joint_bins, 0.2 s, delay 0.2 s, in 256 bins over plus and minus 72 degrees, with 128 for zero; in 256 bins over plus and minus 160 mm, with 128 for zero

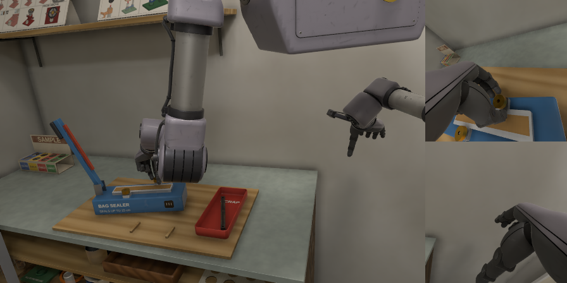R joints -36 7 131 143 60 -107, 304 -285 172, 33 -8 -94, 55 -79 26, 96, tips 15 -12 123, 26 105 124, 5 106 125, -16 106 122, -40 102 103. L joints -7 12 95 -1 -53 23, 440 373 102, -1 -1 -100, -95 -30 1, 32, tips 15 -23 125, 23 -70 125, 5 -71 125, -11 -40 66, -27 -37 60. Torso joints 722. Base. Camera -562 318 570, 93 -14 -34, -18 -98 -9

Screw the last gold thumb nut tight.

128 128 128 128 128 128 255 128 128 128 128 128 128 128 128 128 128 128 128 128 128 128 138 122 116 110 108 166 86 128 128 128 128 128 128 128 128 128 128 128 128 128 128 128 128 128 128 128
